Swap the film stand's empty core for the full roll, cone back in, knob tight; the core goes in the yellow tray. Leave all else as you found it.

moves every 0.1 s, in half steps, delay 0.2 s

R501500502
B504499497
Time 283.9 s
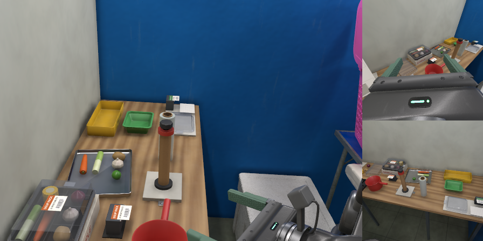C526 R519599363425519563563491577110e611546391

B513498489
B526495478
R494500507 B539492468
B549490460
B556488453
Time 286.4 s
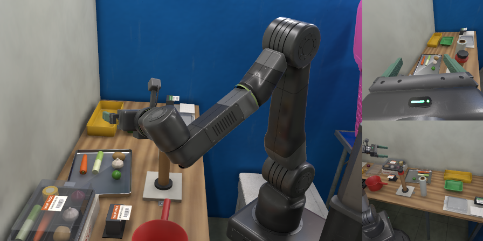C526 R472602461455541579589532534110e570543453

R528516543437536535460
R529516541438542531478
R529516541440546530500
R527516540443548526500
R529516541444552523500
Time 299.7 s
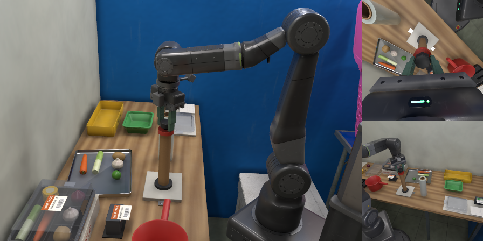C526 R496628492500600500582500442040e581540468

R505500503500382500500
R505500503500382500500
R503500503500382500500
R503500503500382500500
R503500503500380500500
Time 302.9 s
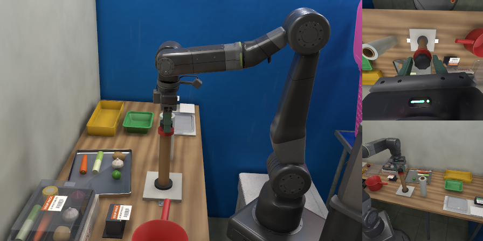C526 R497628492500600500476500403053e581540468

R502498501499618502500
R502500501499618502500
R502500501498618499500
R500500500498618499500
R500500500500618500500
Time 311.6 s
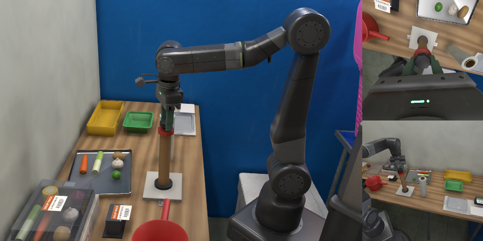C526 R497627493500600500439500579039e581540468

R502500499500382500500
R502500499500382500500
R502500499500380500500
R504500499500380500500
R504500499500382500500
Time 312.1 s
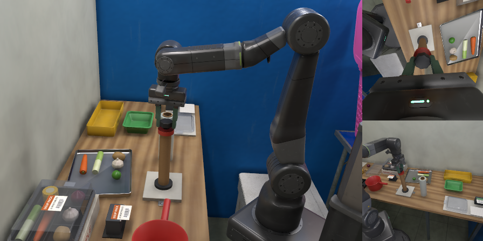C526 R496627493500600500402500480039e581540468

R505500497500382500500
R505500497500380500500
R506500500499380502500
R506500500499382502500
R506500500500382500500
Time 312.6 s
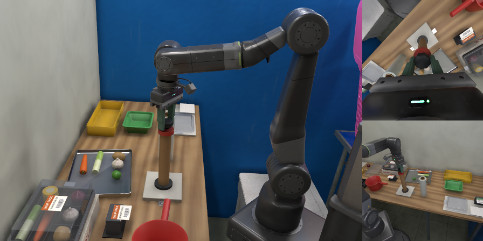C526 R496627493500600500474500403039e581540468

R506500500500382500500
R506500500500380500500
R506500502500380500500
R506500502502382501500
R506500502502382501500
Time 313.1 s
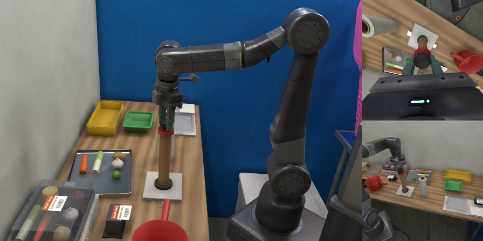C526 R496627492500600500568500426039e581540468

R506500502502382501500
R505500503502380501500
R503500503500380500500
R503500503500382500500
R503500503500382500500
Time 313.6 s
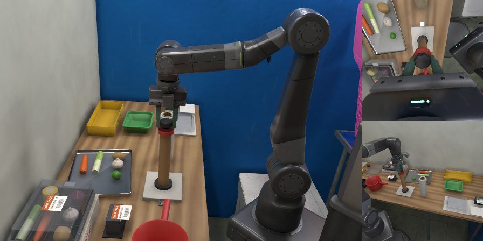C526 R496627492500600500592500538039e581540468

R503500503500382500500
R501500502499412502500
R502500501500460500500
R502500501500490500500
hold
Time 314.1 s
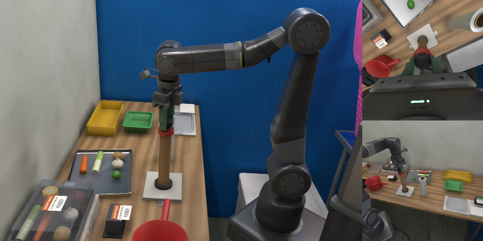C526 R497627492500600500534500594039e581540468

R502500501500500500513
hold
hold
hold
hold
R502498501500532500500
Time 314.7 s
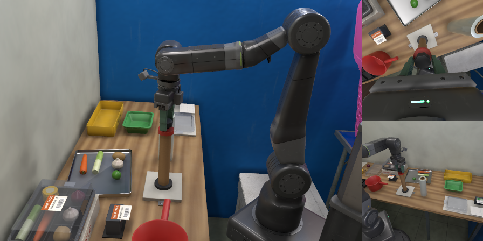C526 R497627492500600500533500594052e581540468

R502498501500578500500
R502498501500608500500
R500500500500618500500
R500500500500618500500
R502500501500618500500
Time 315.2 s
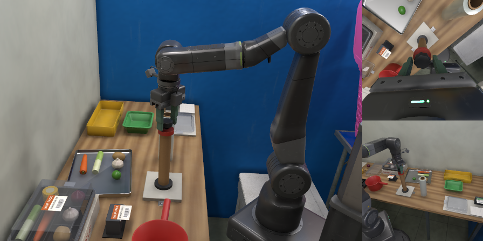C526 R497627492500600500581500559052e581540468

R502498501500618500500
R502498501500620500500
R500500500500620500500
R502500501500618500500
R502500501500618500500
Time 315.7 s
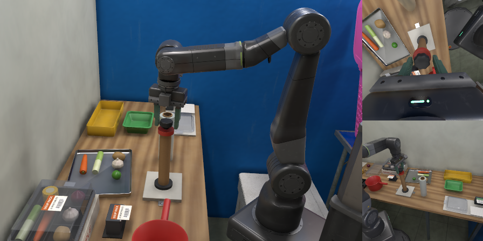C526 R497627492500600500589500454052e582540468

R502500501500618500500
R500500500500618500500
R500500500500618500500
R502498501500618500500
R502498501500618500500
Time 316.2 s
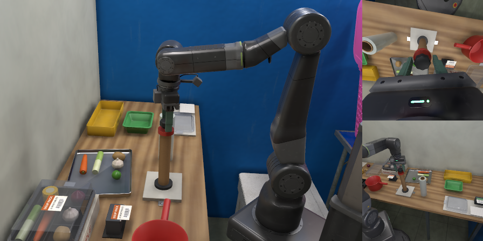C526 R497627492500600500498500400052e582540468

R502498501499620502500
R500500500498620501500
R502500501498618499500
R501500502500618500500
R500500500500618500500
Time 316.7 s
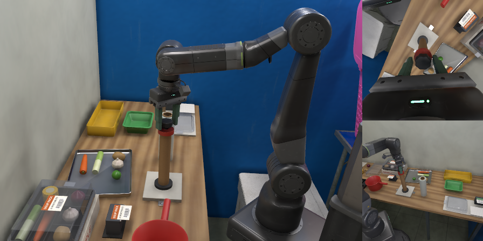C526 R497627492500600500405500467052e582540468

R500500500500618500500
R502500501500618500500
R502498501500618500500
R502498501500618500500
R502500501500618500460
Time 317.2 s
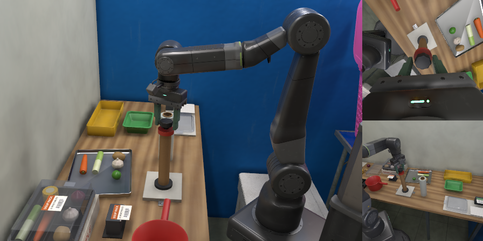C526 R497627493500600500421500562052e582540468

R502500501499588502460
R500498500499540502460
R500498500500510500500
R502500501500502500460
R502500501500500500490
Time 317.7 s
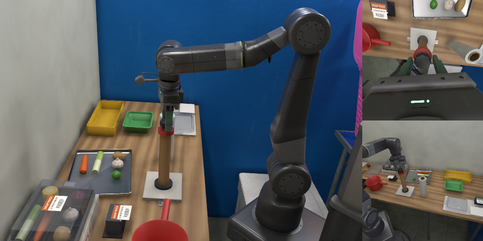C526 R497627493500600500483500599040e582540468

R502500501500498500490
R502500501500468500490
R502500501500422500500
R502500501500392500500
R502500499500382500500
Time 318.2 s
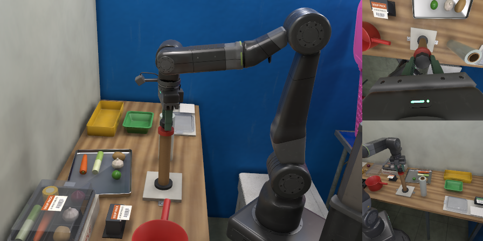C526 R497627493500600500457500590040e582540468

R502500499502382501500
R502500499502382501500
R502500499500380500500
R502500499500380500500
R505500497500382500500
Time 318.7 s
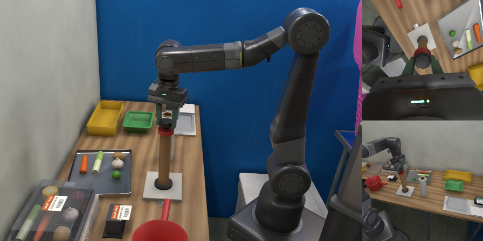C526 R496627493500600500400500502040e581540468

R505500497500382500500
R505500497500382500500
R505500497500380500500
R507500498499380502500
R506500500499382502500
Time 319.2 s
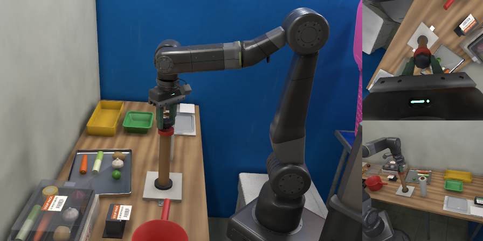C526 R496627493500600500444500417040e581540468

R506500500500382500500
R506500500500382500500
R506500500500382500500
R506500502500380500500
R506500502500380500500
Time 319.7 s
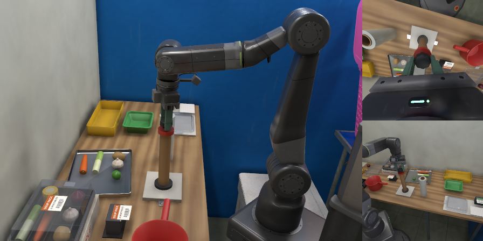C526 R496626492499600500558500419040e582540468

R506500502502382501500
R506500502502382501500
R505500503502382501500
R505498503502382501500
R503496503500382500500
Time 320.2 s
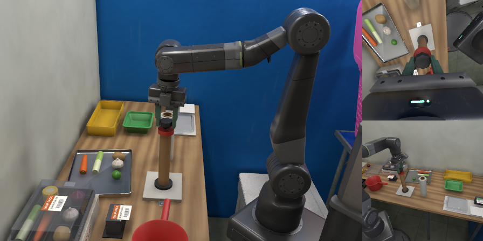C526 R496626492500600500600500506040e582540468

R503494503500380500500
R501494502502382501500
R502496501502412501500
R502498501500460500500
hold
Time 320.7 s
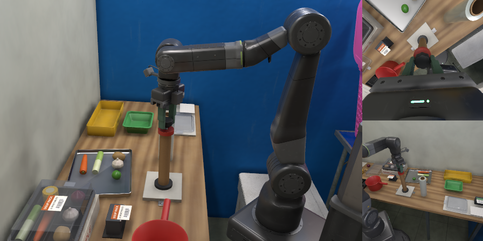C526 R497626493500600500537500593040e582540468

hold
R502498501500500500500
R502490501
R501480498500504500500
R500476485500526500500
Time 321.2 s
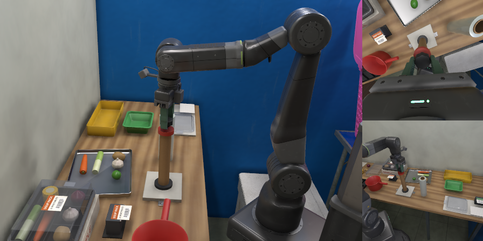C526 R497624493500600500534500594040e582540468

R497478470500550500500
R496498460500568500500
R496522453500578500500
R496534451500584500500
R496536453498586499500
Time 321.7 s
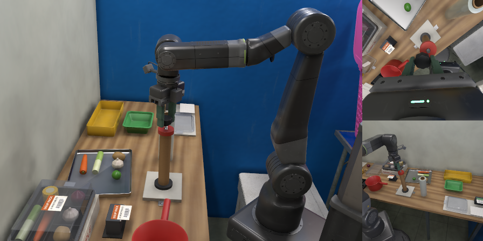C526 R496623484500600500573500568040e583540467

R493538457498586501500
R490540460499586502500
R488540466500586500500
R484542473498586499500
R481544478498586499500
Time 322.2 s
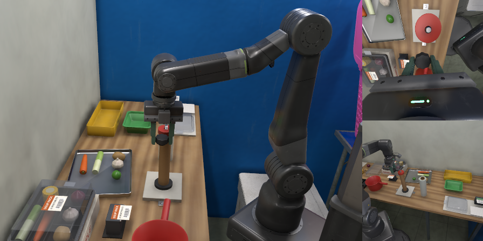C526 R493635472500600500599500486040e579540466

R480546482500586500500
R479550486500584500500
R475552491500584500500
R474552495500586500500
R474552495499586502500
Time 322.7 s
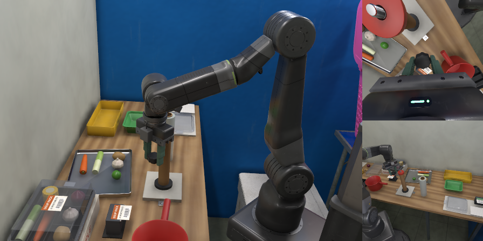C526 R486649468500600500559500419040e567543464

R474552495499586502500
R474552497500586500500
R472552497500586500500
R474552495499586502500
R474552495499584502500
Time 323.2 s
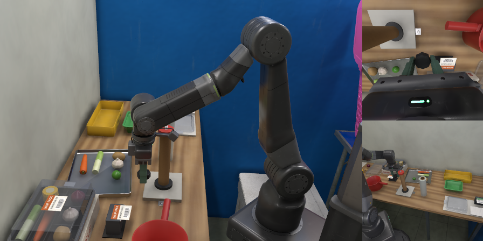C526 R479662467500600500491500400040e553547461

R474552495500584500500
R474554495500582500500
R476558496499576502500
R486560498499548502500
R496556501499520502500
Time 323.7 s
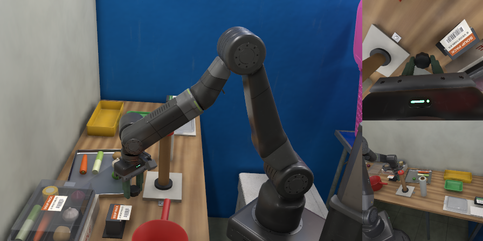C526 R471679465500600500421500438040e538554459

R502542501
R504524501500500500524
R502510501
hold
hold
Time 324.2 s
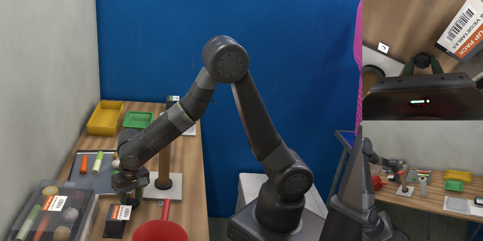C526 R471687465500600500419500442040e532559458

hold
hold
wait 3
R502468501
R502434501498504501500
R501402498494522509500
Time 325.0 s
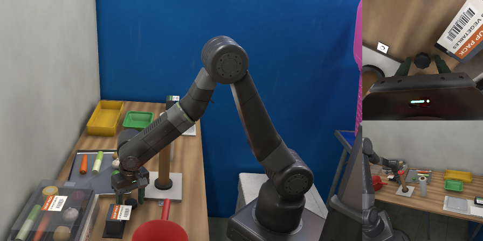C526 R471687465500600500419500442064e533558458

R499382498489540518512
R499372498484550521500
R497372497478556521509
R498372499474560522500
R504374507469562523500
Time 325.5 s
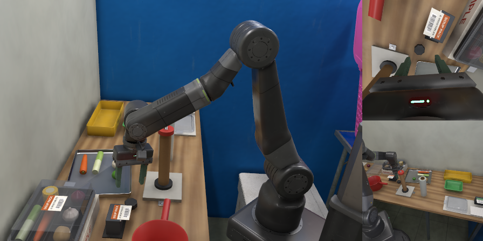C526 R470654465483598491405482476076e557546463

R522384520463564521500
R536400534458564518503
R557424552454564517500
R571448566450560516500
R583470576451554512500
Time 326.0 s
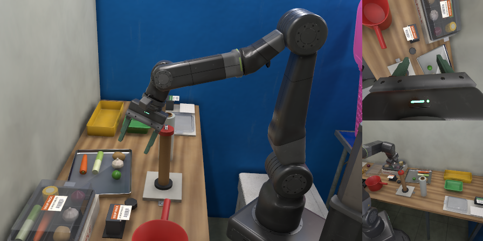C526 R477626472456586476415468542073e588540467

R587486579452548510500
R585498578450544508500
R572506571453538506500
R527526538466528503500
R484546504479516501500
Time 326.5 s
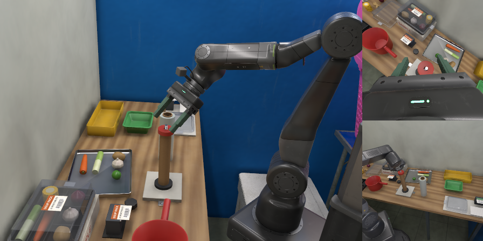C526 R499622492434567465447492584076e603540460

R468544489
R472530488498500499460
R486514492500500500460
R497504497500500500460
hold
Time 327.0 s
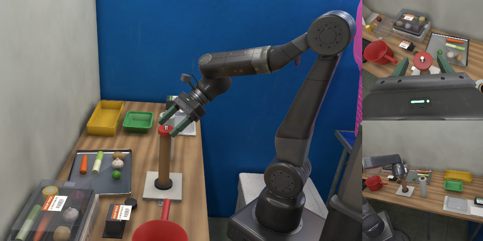C526 R495630491431563463453500588076e596540465

hold
R500500500500500500460
R500500500500500500490
R500500500500500500490
R500500500500500500490
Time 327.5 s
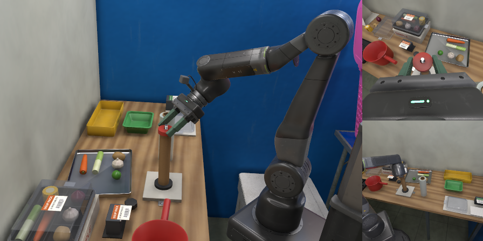C526 R494630491431563463453500588051e596540465

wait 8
R500484500
R500464500
R500442500
R502428507
R517436536500508500500
R532460566500516500500
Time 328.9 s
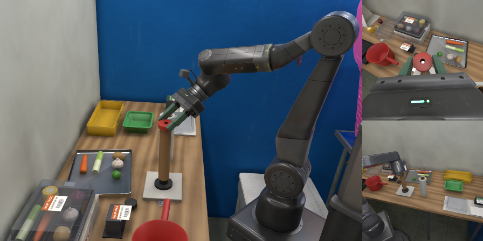C526 R494619492431563464453500588051e601540462

R535514578500522500500
R532566577502526501500
R523600556500526500500
R516616540500524500500
R514620533500524500500
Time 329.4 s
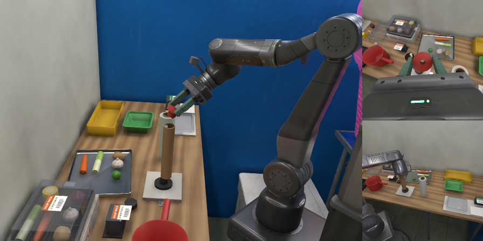C526 R502627509425562477471500596050e598540462

R514620533501524498500
R514618533501524498500
R515618531501524498500
R513616528500522500500
R512608526500520500500
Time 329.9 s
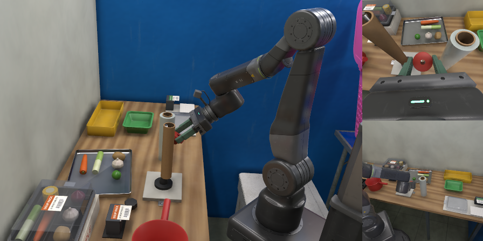C526 R506659518422563495493501600050e580541482

R508588517
R505564505502504501500
R502540499
R501524498500500500525
R501510498
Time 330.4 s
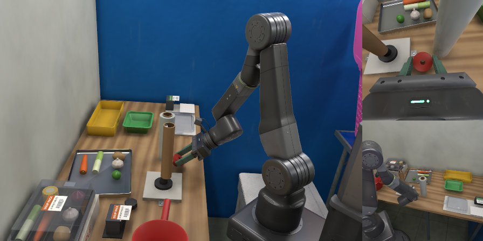C526 R508681522422563502503500600050e565551507

hold
R500506500
hold
hold
hold
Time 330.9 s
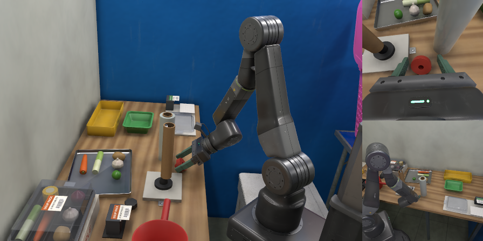C526 R508683522422563502503500600075e564552509

R501498498
hold
hold
hold
hold
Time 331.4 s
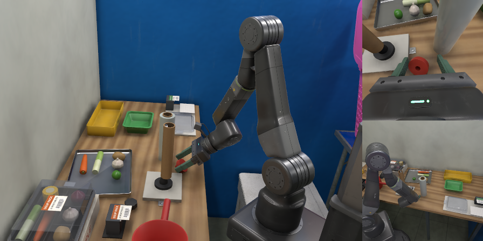C526 R507682522422563502503500600075e564552509

hold
R501498498
hold
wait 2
R526480496
R548454490500498500500
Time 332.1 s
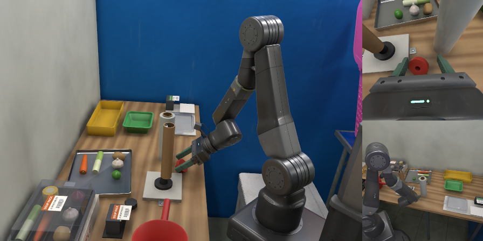C526 R507682522422563502503500600075e564552509

R549422480499484502500
R532398471499470504494
R509382465498456506500
R490374458496446507500
R477374453496442509500
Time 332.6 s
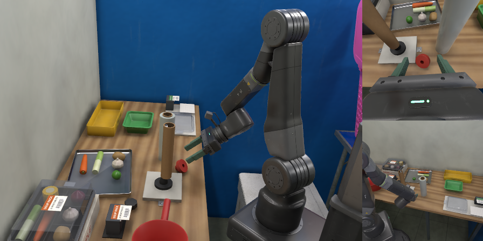C526 R517664517421561490488501599075e582541484

R471382447494442513495
R459412437494448515500
R449446429494458513500
R443486433496476509500
R446518446497490505500
